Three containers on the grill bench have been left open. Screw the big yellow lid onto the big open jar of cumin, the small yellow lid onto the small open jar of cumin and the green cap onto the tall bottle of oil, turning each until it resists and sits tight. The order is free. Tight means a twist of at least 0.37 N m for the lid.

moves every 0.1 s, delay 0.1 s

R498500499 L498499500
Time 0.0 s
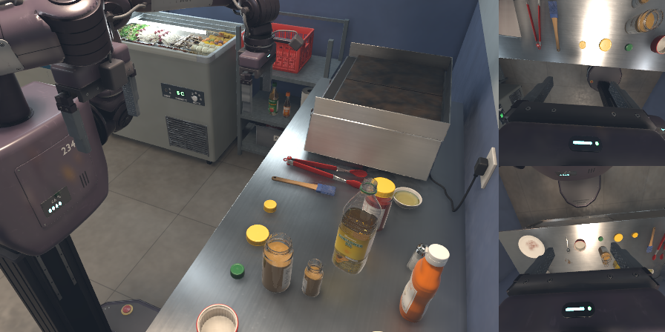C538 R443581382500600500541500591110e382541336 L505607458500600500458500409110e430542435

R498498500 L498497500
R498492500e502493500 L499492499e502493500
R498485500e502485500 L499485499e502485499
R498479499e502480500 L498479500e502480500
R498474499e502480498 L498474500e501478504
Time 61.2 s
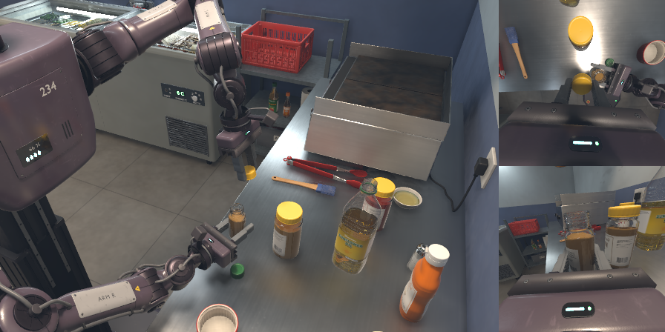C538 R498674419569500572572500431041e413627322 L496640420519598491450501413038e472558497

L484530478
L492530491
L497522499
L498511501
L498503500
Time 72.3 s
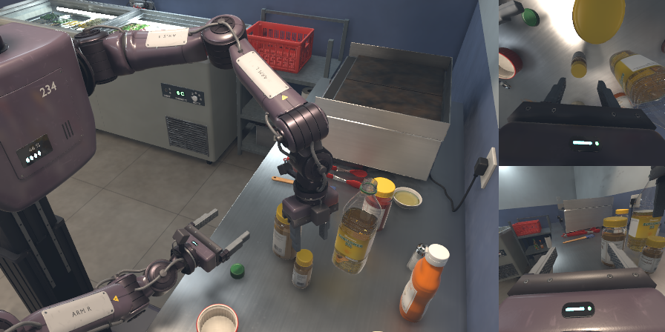C538 R487664408569500572572500431110e406617305 L535655389511599488580499559061e486568457

R477478475 L507473503492452504500e499496506
R477478475 L506473504491452504500e498489505
R476477476 L505471503491453504500e497487505
R476477476 L505471504490453505500e498489503
R477478476e470482479 L506471504490452505500e498490502
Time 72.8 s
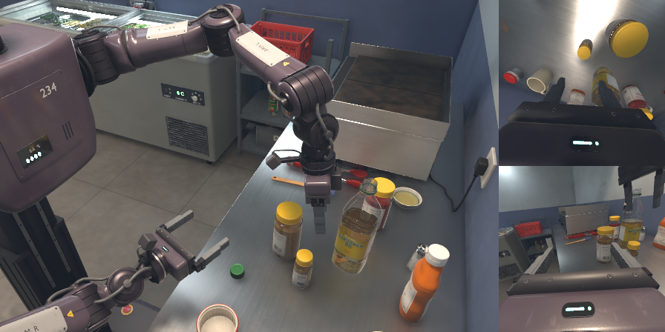C538 R476653395569501572572500431110e396608293 L539641390515598484512514598064e485564461

R479480477e466486482 L507472504489453506500e497489501
R482482481 L507472504489453506500e495486503
R487487487 L507472505488453506500e496486502
L507473505488453507500e496488501
R499499500 L510477507487454507500e497490499
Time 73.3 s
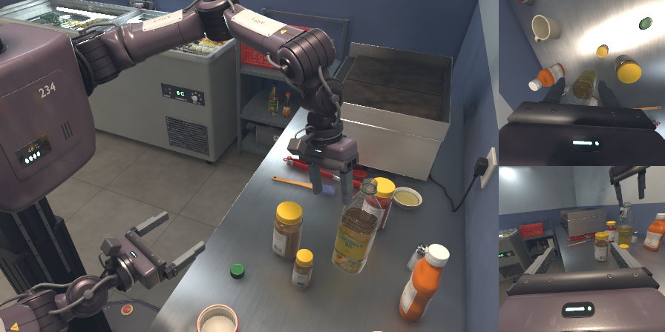C538 R466643384569501572572500431110e381599285 L543626392521596480430529565064e483557465

L515484509487454507500e499497499
L519491512486454508500e502505500
L522496514485454508500
L523499515485455508500
L523499515485456508500
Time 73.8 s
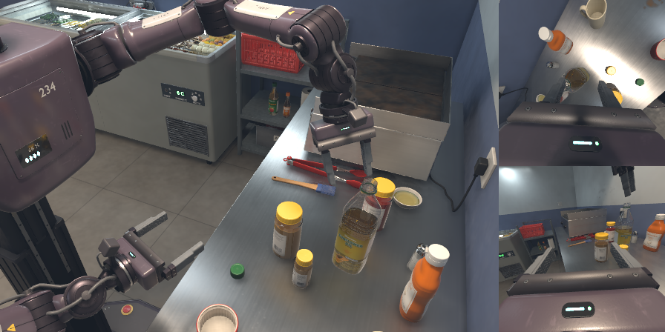C538 R466643384569500572572500431110e380599285 L553618397526593476405521479064e483556467

L520499513487462507500
L514499509490472505500
L508499505494483503500
L502499503497492501500
hold
